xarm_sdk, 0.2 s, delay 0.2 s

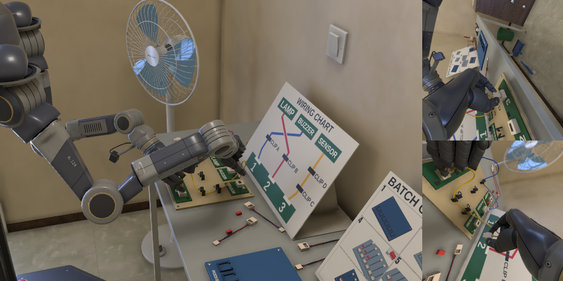R 625 -200 103, 58 0 -81, 0 100 0, 3, tips 14 34 125, 16 59 126, 6 44 65, -10 42 58, -21 41 52. L 465 -147 44, 62 -3 -79, -1 100 -5, 3, tips 15 -34 124, 16 -58 126, 7 -45 63, -10 -43 57, -22 -42 51. Base. Camera 210 -1248 814, 26 84 -48, 96 -30 1
right.set_servo_cartesian([624.7, -200.1, 103.1, 179.9, 35.7, 179.7])
right.set_gripper_position(25)
right.move_thumb(14.1, 33.8, 124.7)
right.move_index(15.6, 59.1, 125.8)
right.move_middle(6.1, 44.1, 64.9)
right.move_ring(-9.6, 42.0, 58.1)
right.move_little(-21.2, 40.8, 52.2)
left.set_servo_cartesian([465.5, -147.2, 43.7, -176.3, 37.9, -177.1])
left.set_gripper_position(25)
left.move_thumb(15.0, -33.7, 124.3)
left.move_index(16.3, -58.1, 126.0)
left.move_middle(6.8, -44.8, 62.9)
left.move_ring(-10.4, -42.9, 56.5)
left.move_little(-22.1, -41.9, 51.3)
base.move(0.0, 0.0, 0.0)

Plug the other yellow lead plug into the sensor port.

right.set_servo_cartesian([624.8, -200.1, 103.1, 179.9, 35.7, 179.7])
right.set_gripper_position(0)
right.move_thumb(14.8, 42.6, 122.1)
right.move_index(16.9, 50.7, 123.3)
right.move_middle(6.0, 44.1, 65.1)
right.move_ring(-9.7, 42.1, 58.2)
right.move_little(-21.5, 41.4, 51.4)
left.set_servo_cartesian([465.0, -145.5, 39.2, -169.7, 37.2, -169.2])
left.set_gripper_position(0)
left.move_thumb(18.0, -48.7, 119.2)
left.move_index(18.0, -42.3, 120.3)
left.move_middle(6.7, -44.8, 62.7)
left.move_ring(-10.4, -43.1, 56.4)
left.move_little(-21.7, -42.2, 51.2)
base.move(0.0, -0.1, 0.0)
